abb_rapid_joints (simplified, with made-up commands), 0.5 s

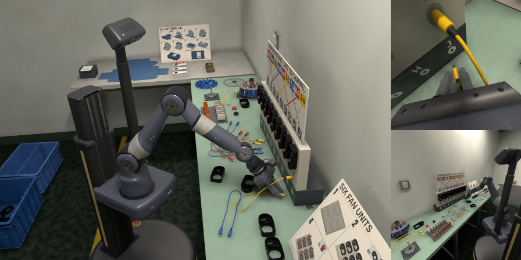R joints -20 44 80 -22 17 28, 666 200 16, 65 13 -75, 19 -98 0, 23. Torso joints 355. Base. Camera 1049 -874 956, -51 70 -49, 83 56 -6
MoveAbsJ [-20.4,43.5,80.0,-21.9,16.8,28.3], v10, fine, tool0;
g_MoveTo 23.4;
Set_torso [355.1];
Set_base [0.0,0.0,0.0];

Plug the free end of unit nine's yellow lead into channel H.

MoveAbsJ [-20.4,43.6,80.1,-22.1,16.6,28.5], v10, fine, tool0;
g_MoveTo 0.4;
Set_base [0.0,-0.1,0.0];
